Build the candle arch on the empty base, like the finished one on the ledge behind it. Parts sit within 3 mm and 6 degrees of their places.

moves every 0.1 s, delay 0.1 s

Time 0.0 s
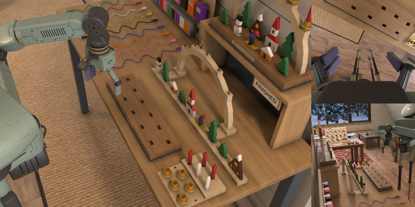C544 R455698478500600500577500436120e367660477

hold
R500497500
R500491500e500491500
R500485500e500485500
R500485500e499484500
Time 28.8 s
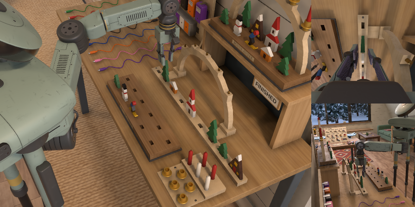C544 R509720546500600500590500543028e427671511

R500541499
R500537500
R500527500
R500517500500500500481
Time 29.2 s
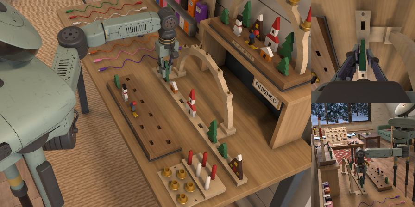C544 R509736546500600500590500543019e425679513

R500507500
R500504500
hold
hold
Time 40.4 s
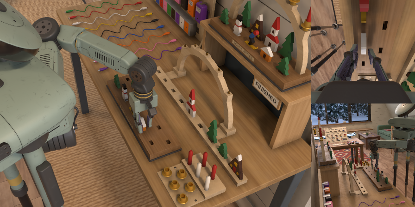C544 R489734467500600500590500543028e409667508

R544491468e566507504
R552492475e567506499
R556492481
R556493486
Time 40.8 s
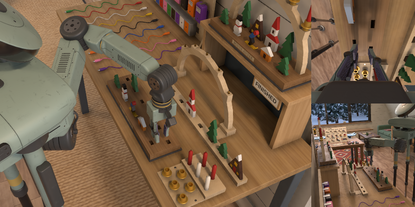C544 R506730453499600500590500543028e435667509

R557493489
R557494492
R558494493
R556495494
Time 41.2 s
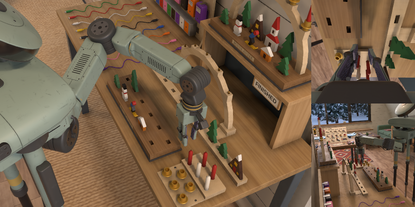C544 R529728448499600500590501543028e458665503

R556496494
R547498496
R537499497
R524500499
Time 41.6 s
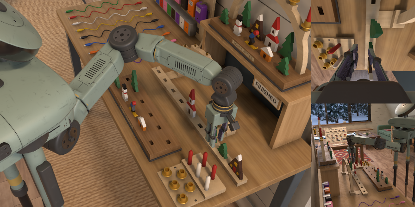C544 R551726445499600500590501543028e475667493

R511501500
hold
R500500501
hold
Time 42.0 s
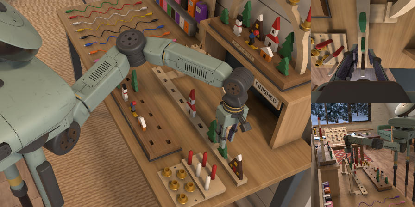C544 R557726445499600500590500543028e480668490

hold
R500508500
R499517500500500500491
R499526500
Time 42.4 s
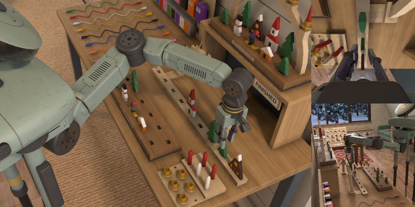C544 R557728445500600500590500543028e479668491

R500528500
R500523500
R500513499500500500481
R500506500
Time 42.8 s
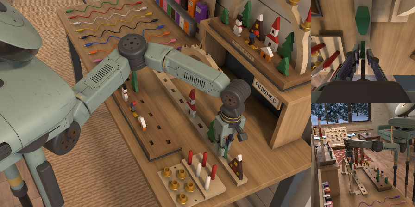C544 R557738445500600500590500543018e480673492

R500503500
hold
hold
hold
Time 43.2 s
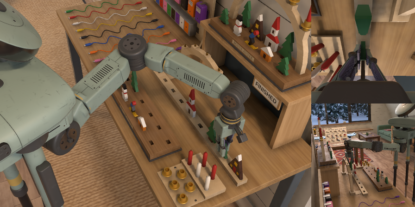C544 R557738445500600500590500543011e480673492

hold
R500496500
R500489500
R500479500
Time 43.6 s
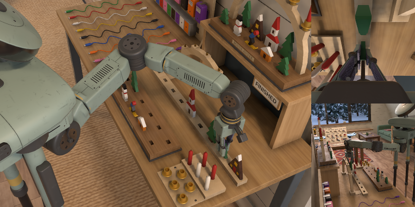C544 R557737445500600500590500543011e480673492

R498475500
R488476499
R476480499
R463486501
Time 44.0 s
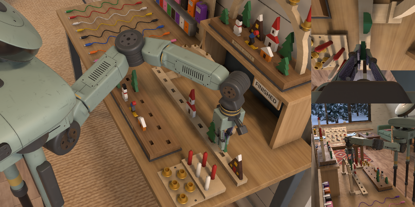C544 R554728445500600500590500543011e478669492

R455490504
R448494507
R444497509
R442500511
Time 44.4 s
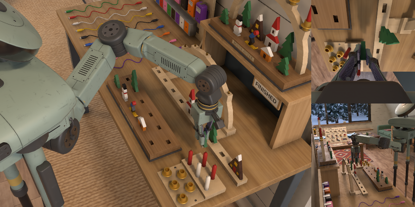C544 R535724446501600501590499543011e465664499

R442502512
R442504512
R445506512
R452508511
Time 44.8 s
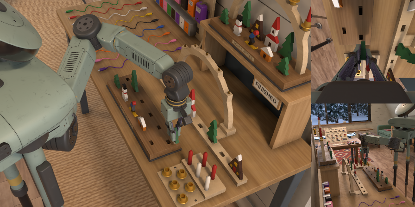C544 R512725451501600500590499543011e443664506

R459509509
R470510507
R480508505
R491505502
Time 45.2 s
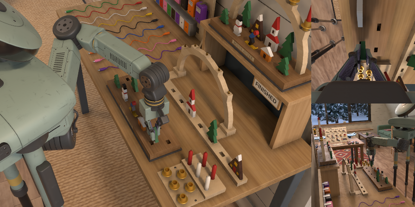C544 R497729454500600500590500543011e426666509

hold
R500500500
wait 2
R500502500
R500505501
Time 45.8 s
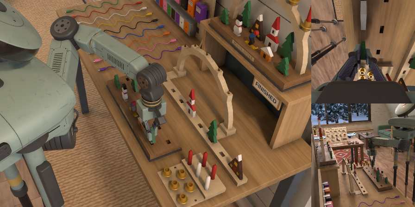C544 R495730455500600500590500543011e424667510

R500507501
R500506500
R500506500
R500509500
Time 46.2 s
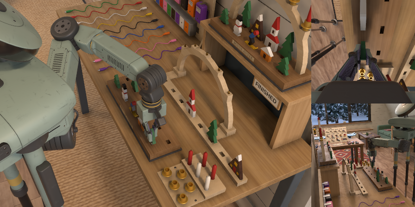C544 R495731455500600500590500543011e424668510

R500508500
R500506500
hold
hold
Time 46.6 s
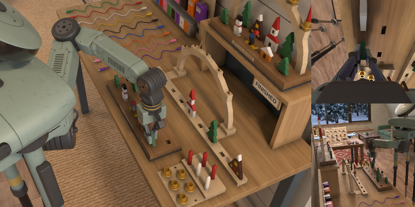C544 R495734455500600500590500543011e424669510

R500501500500500500510
R500501500500500500507
hold
hold
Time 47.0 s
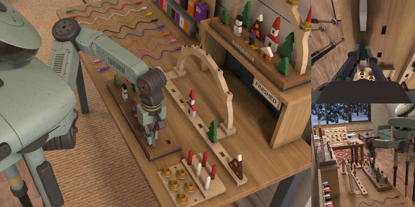C544 R495735455500600500590500543017e424669510

R500497499500500500510
R500486496
R501472492
R507463490
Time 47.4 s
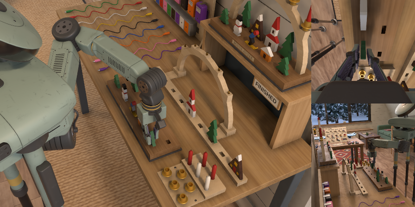C544 R495733454500600500590500543023e424668510

R516463491
R531469496
R544476502e539499496
R553484507e548511497
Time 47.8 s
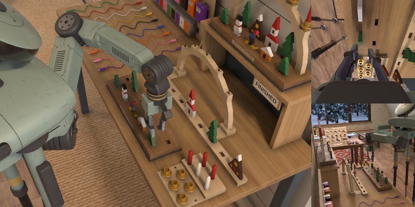C544 R502718451500600500590500543028e431661507

R556491510e546511495
R557496512
R558499514
R557501514
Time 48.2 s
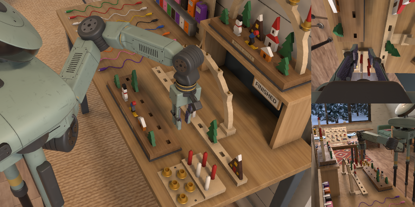C544 R524713455499600500590501543028e450664505

R555502514
R543503512
R532502509
R517502505
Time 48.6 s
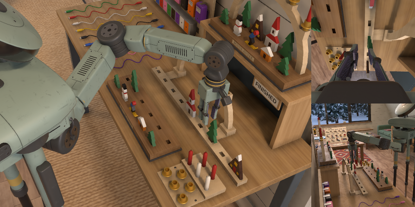C544 R545714460499600500590501543028e465666499

hold
hold
hold
R500510500500500499500
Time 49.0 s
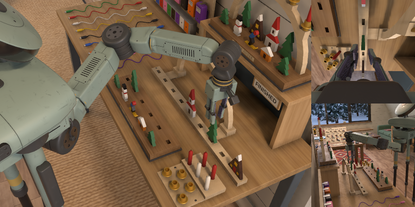C544 R549714461499600500590501543028e468666498

R500521500
R500533500
R500540500500500500491
R500542500
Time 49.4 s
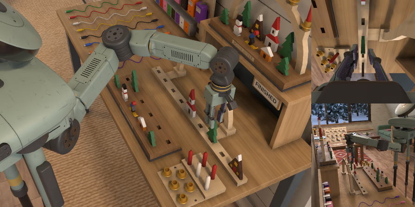C544 R549720461500600500590500543028e468670499

R500538500
R500527500
R500517500500500500481
R500508500
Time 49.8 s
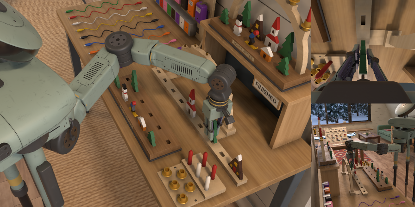C544 R549737461500600500590500543019e468677501

R500503500
hold
hold
hold
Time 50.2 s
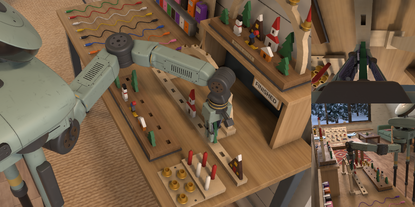C544 R549739461500600500590500543011e468678501

R500500500
R500495500
R500488500
R500480500
